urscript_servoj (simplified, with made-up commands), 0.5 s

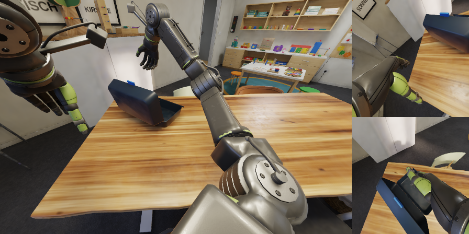R joints 100 42 -49 59 63 -101 74, 618 -363 337, 23 56 -79, 60 -72 -34, 0, tips 64 96 79, 23 80 105, 5 84 111, -13 78 106, -31 69 91. L joints 127 9 -86 94 91 -94 85, 423 -57 311, 0 0 -100, -100 0 0, 96, tips 15 12 123, 21 -106 124, 4 -106 125, -13 -107 122, -28 -104 102. Torso joints 256. Camera 82 -64 493, 55 -57 -61, -72 -70 0
right: servoj([1.7458, 0.7386, -0.8624, 1.0227, 1.1023, -1.7558, 1.2956])
right: rq_move(255)
right: set_thumb([0.064, 0.096, 0.079])
right: set_index([0.023, 0.080, 0.105])
right: set_middle([0.005, 0.084, 0.111])
right: set_ring([-0.013, 0.078, 0.106])
right: set_little([-0.031, 0.069, 0.091])
left: servoj([2.2223, 0.1570, -1.5035, 1.6333, 1.5811, -1.6388, 1.4778])
left: rq_move(0)
left: set_thumb([0.015, 0.012, 0.123])
left: set_index([0.021, -0.106, 0.124])
left: set_middle([0.004, -0.106, 0.125])
left: set_ring([-0.013, -0.107, 0.122])
left: set_little([-0.028, -0.104, 0.102])
set_torso([0.256])

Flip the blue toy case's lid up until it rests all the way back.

halt
